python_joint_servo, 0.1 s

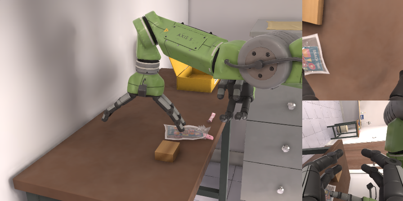R joints -9 -1 48 48 121 -116 -42, 471 119 890, -23 96 -14, 6 15 99, 35, tips 18 -26 147, 18 25 147, -18 26 147, -18 -32 147. L joints -2 39 29 34 37 -122 -104, 680 197 807, 7 9 -99, 83 54 10, 126, tips 18 101 127, 18 -101 129, -18 -103 128, -18 102 129. Torso joints 606. Base. Camera 138 773 1175, 62 -70 -35, -76 -65 -3
right.servo_j([-0.165, -0.023, 0.846, 0.832, 2.113, -2.020, -0.731])
right.gripper.move(0.035)
right.move_thumb(0.018, -0.026, 0.147)
right.move_index(0.018, 0.025, 0.147)
right.move_middle(-0.018, 0.026, 0.147)
right.move_ring(-0.018, -0.032, 0.147)
left.servo_j([-0.038, 0.676, 0.511, 0.594, 0.640, -2.121, -1.811])
left.gripper.move(0.126)
left.move_thumb(0.018, 0.101, 0.127)
left.move_index(0.018, -0.101, 0.129)
left.move_middle(-0.018, -0.103, 0.128)
left.move_ring(-0.018, 0.102, 0.129)
torso.move(0.606)
base.move(0.000, 0.000, 0.000)

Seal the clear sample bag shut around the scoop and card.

right.servo_j([-0.165, -0.085, 0.896, 0.869, 2.030, -1.936, -0.604])
right.gripper.move(0.037)
right.move_thumb(0.018, -0.026, 0.146)
right.move_index(0.018, 0.027, 0.147)
right.move_middle(-0.018, 0.026, 0.146)
right.move_ring(-0.018, -0.026, 0.147)
left.servo_j([-0.038, 0.677, 0.492, 0.596, 0.624, -2.094, -1.826])
left.move_index(0.018, -0.103, 0.128)
left.move_ring(-0.018, 0.103, 0.129)
